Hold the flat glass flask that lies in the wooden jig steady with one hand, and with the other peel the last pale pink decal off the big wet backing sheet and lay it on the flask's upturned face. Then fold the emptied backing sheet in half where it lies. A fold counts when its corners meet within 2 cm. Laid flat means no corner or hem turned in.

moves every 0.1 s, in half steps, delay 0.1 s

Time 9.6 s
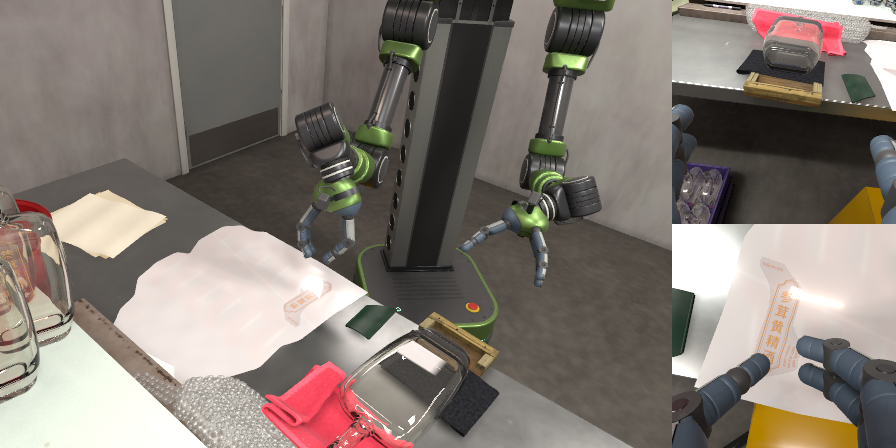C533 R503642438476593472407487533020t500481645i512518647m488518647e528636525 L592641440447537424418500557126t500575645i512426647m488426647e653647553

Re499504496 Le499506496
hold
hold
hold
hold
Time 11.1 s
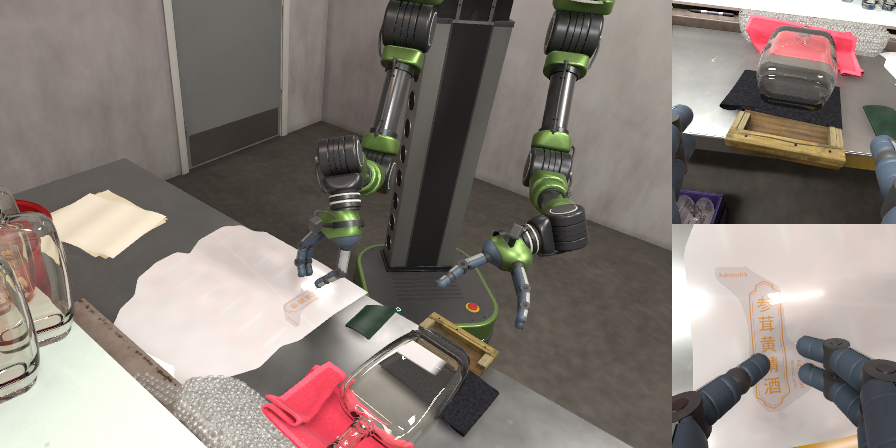C533 R501654435461590479428484567020t500481645i512518647m488518647e534643530 L575645413447536424418500557126t500575645i512426647m488426647e644633531

L475502462
hold
hold
hold
hold
hold
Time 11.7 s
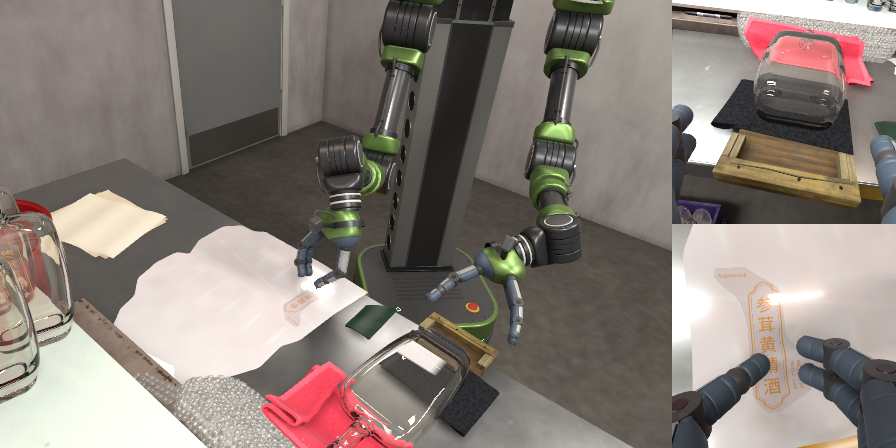C533 R501654436461589479428484567020t500481645i512518647m488518647e535643531 L571645406447536423418500557126t500575645i512426647m488426647e640624522

L503496501
Re498504494 Le501502496
Re497508490 Le501510496
R503496501e496514489 Le501518496
Re495518485 Le501524496
Re494522483 Le501528496
Re493526479 Le500534494
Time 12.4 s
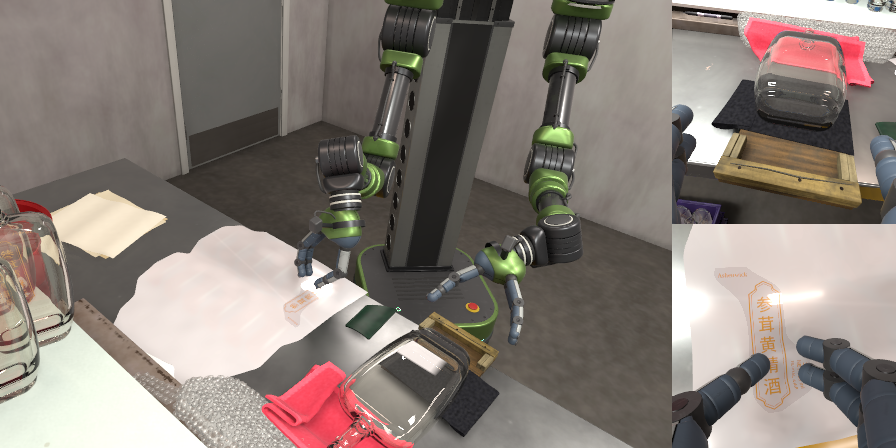C533 R501654435461589479428484567020t500481645i512518647m488518647e534645529 L571645406447536423418500557126t500575645i512426647m488426647e640627522

Re493530477 L501496502e500538494
R501496502e492532475 Le499542492
Re491534473 Le499544492
Re491534471 Le499544490
Re491534471 Le499544490
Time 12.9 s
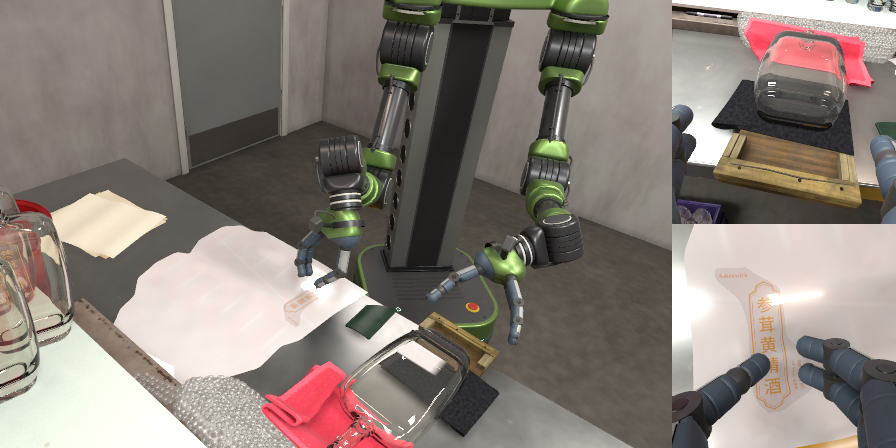C533 R501654435461589479428484567020t500481645i512518647m488518647e533651525 L571645406447536423418500557126t500575645i512426647m488426647e640635522

Re491532471 Le499544490
Re491532471 Le498542488
Re491532471 Le498542488
Re491530471 Le498542488
Re491530471 Le498540486
